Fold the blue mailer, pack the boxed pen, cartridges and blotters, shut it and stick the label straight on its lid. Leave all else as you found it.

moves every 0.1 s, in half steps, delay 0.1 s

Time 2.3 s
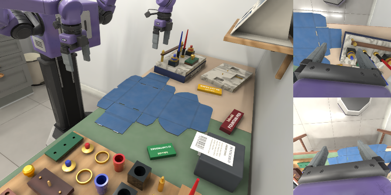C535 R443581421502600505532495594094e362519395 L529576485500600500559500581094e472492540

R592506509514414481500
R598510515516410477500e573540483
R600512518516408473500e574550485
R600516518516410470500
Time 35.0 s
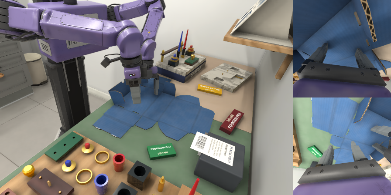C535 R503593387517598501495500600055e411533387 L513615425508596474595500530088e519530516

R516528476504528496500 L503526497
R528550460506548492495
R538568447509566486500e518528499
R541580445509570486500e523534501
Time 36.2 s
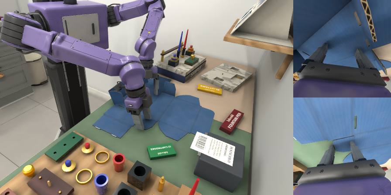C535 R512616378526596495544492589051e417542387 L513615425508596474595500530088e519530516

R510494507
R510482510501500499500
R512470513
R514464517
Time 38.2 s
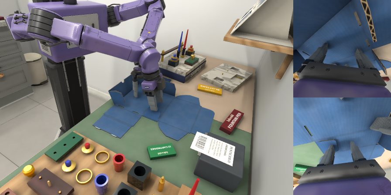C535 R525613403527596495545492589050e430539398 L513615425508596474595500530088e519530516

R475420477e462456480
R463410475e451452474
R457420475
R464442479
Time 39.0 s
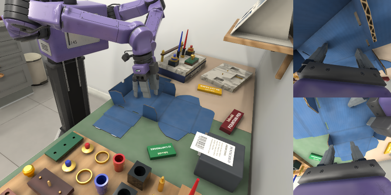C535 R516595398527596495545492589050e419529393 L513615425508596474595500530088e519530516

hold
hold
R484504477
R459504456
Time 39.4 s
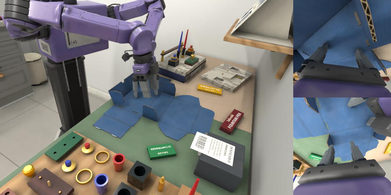C535 R516594398527596495544492589050e419529394 L513615425508596474595500530088e519530516

R429504427e424498454
R407506409e403504446
R393506398501500501500e388508446
R389512396503500506500e391512454
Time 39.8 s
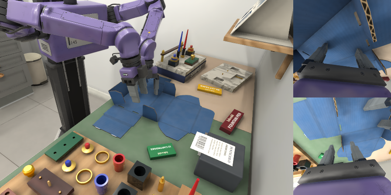C535 R504594387527596495544492589050e409528387 L513615425508596474595500530088e519530516

R392536406509500519500e422522467
R402566419516498532509e464530479
R424592443520498539500e505542487
R449602463519498537500
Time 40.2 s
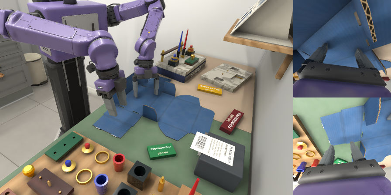C535 R486600373518598500545492589060e395532381 L513615425508596474595500530088e519530516

R474596484513500526500
R490582495505500514500
R503554503
R510528510
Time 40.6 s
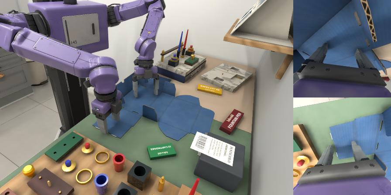C535 R481615370504600507546492589059e399538380 L513615425508596474595500530088e519530516

R512510513
R512506516499500501500
R511500512490500507500
R511492512480500511500
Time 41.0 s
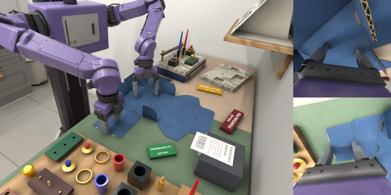C535 R482616372503600505546494589061e401538381 L513615425508596474595500530088e519530516

R514476515481500509500
R515462519491500505500e511476512
R518454525507500496500e494486503
R520450530519500491483e486494497
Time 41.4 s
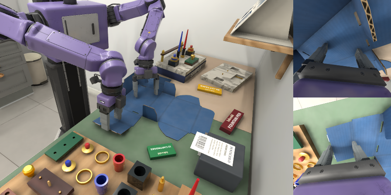C535 R482612373497600495546506588062e404534383 L513615425508596474595500530088e519530516

R527454540523500489500
R532460552523500489500
R542480568
R539496565
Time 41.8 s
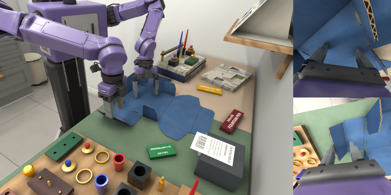C535 R485602378502600503546496588046e403531383 L513615425508596474595500530087e519530516

R520504527
R496506481507498499508
R472512435e464520479
R462520413504500499508e457528475
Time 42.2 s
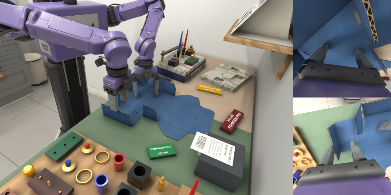C535 R487600382503600506546493589053e404530385 L513615425508596473595500530087e519530516

R466542420
R475564441501500499500
R488580467
R499578487
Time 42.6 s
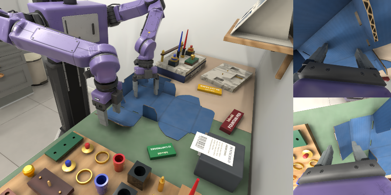C535 R481607371504600508546491588060e399535381 L513615425508596474595500530087e519530516

R511554509
R520526528
R527494540
R528476545500500500489e514484509
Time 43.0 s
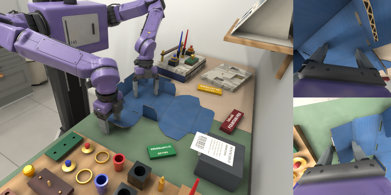C535 R482615373504600508546491589060e400538381 L513615425508596474595500530087e519530516

R524472538497500497500e507482507
R520480530496500496471e501486504
R512490516
hold
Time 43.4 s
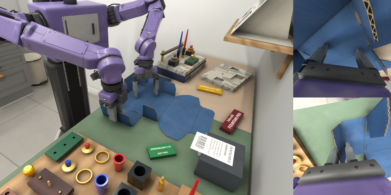C535 R485610379506600506546492589024e402535382 L513615425508596474595500530087e519530516

R504502499
R504504496500500500500
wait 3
R504504496500500500476
hold
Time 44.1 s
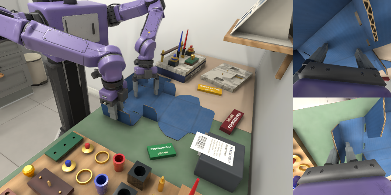C535 R485610380506600505546493589024e402534382 L513615425508596474595500530087e519530516

hold
hold
R506502497
R507484502496500504500
R511462509490502507500
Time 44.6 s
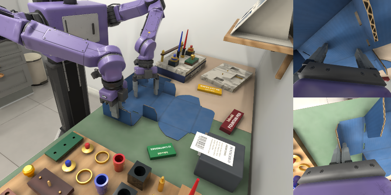C535 R486610380506600505546493589006e402534382 L513615425508596474595500530087e519530516

R515444519484502509500
R522438529484500509500
R527442540484500509500e534458534
R531448548484500509500e541462538
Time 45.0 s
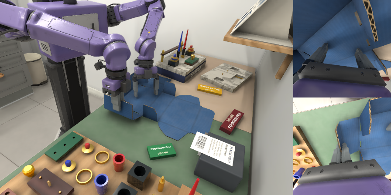C535 R487602382502600497546502589006e405528385 L513615425508596474595500530087e519530516

R537458556483500508500e547464544
R538466561483502508500e554468548
R539478562483502508500
R538488558484500507500
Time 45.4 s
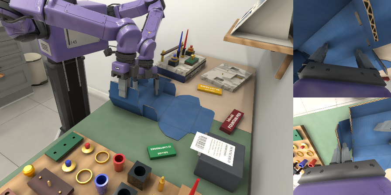C535 R492593391496599487546513588006e412522392 L513615425508596474595500530087e519530516

R529496539490500504500
R518496519
R510496505
R506494497503502497524
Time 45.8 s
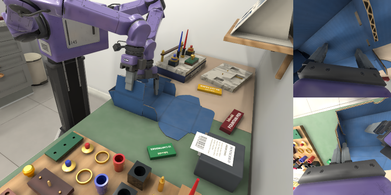C535 R496592399493598480545521587006e419520399 L513615425508596474595500530087e519530515

R500478486512500492500
R495458472523500487500
R494448450536498480500
R506450439540498476500e438528446
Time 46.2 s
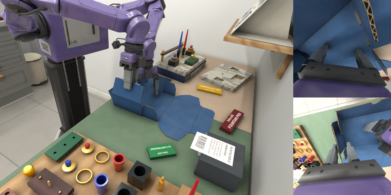C535 R496589398496599485546515587030e416519397 L513615425508596474595500530087e519530515

R543486440526498475500
R581532449506500480504
R612570458491502484500
R620584464483502485508
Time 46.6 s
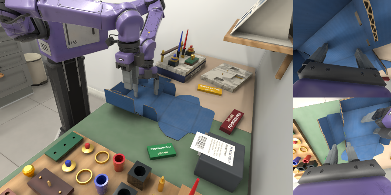C535 R500584389510600501546495589032e412524391 L513615425508596474595500530087e519530516

R607578468482500487500e581558534
R584562473485500490500e564552530
R556540483
hold
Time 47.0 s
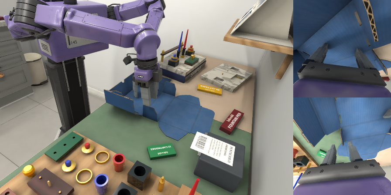C535 R517596384517598493546499589040e425533396 L513615425508596474595500530087e519530516

hold
R506506495499500499500
hold
hold
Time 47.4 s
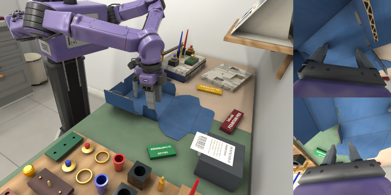C535 R520598384518598491546500589040e428535398 L513615425508596474595500530087e519530516

hold
R504530496
R506558497500500500496
R504582499
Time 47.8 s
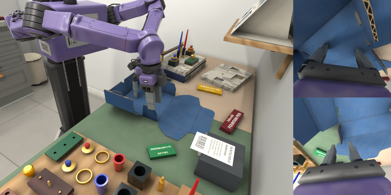C535 R520599383518598490546500589040e428535398 L513615425508596474595500530087e519530516

R504582499500498500496
R503560497
hold
R504514496
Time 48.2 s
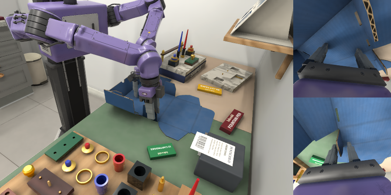C535 R520611384519598490546500589032e429540397 L513615425508596474595500530087e519530516

R504506496501500501496
hold
hold
hold
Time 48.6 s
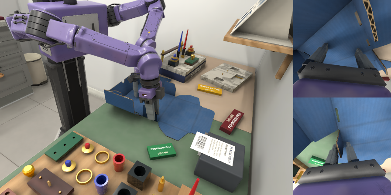C535 R520611384518598490546500589028e429541397 L513615425508596474595500530087e519530516

hold
R503504497500500500496
hold
R503504497500500500496
hold
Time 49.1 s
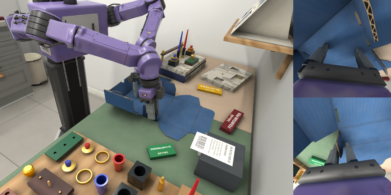C535 R520611384518598490546500589024e429540397 L513615425508596474595500530087e519530516

R504506496501500501496
hold
R504506496500500500496
R503504497500500500500
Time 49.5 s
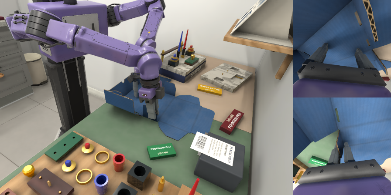C535 R520612384518598490546500589016e429541397 L513615425508596474595500530087e519530516

R503504497500500500497
hold
R504504496501500501497
hold
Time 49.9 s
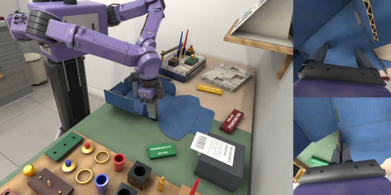C535 R520612384518598490546500589009e429540397 L513615425508596474595500530087e519530516

hold
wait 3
R497498497499500499500
R486488502499500496500e472480479
R473478509496500493500
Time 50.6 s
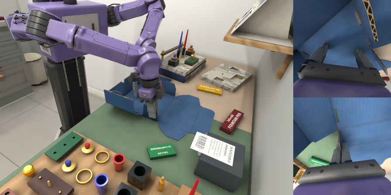C535 R520611384519598490546500589007e429540397 L513615425508596474595500530087e519530516

R461472517495500491500
R456476520495500491500
R451482524496500490500
R448490527496500490500
